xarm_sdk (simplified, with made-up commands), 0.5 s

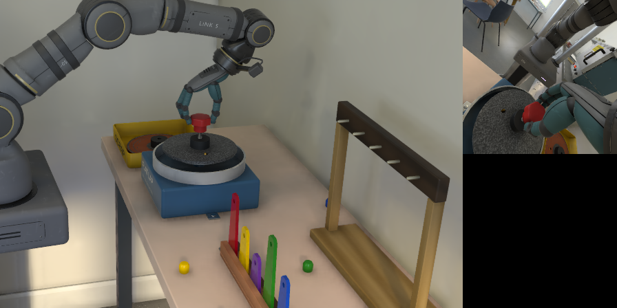R 476 34 173, -1 0 -100, -98 20 1, 36, tips 13 14 105, 18 62 105, 3 62 105. Base. Camera -46 -1359 742, 36 84 -40, 93 -37 5
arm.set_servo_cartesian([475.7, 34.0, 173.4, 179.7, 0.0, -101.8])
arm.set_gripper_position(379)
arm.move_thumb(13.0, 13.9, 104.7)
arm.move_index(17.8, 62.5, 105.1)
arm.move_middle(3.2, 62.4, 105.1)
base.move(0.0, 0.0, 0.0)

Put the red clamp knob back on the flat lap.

arm.set_servo_cartesian([476.0, 33.0, 162.4, 179.7, 0.0, -101.8])
arm.set_gripper_position(226)
arm.move_thumb(14.6, 32.9, 101.2)
arm.move_index(17.2, 50.2, 102.3)
arm.move_middle(3.5, 55.4, 103.1)
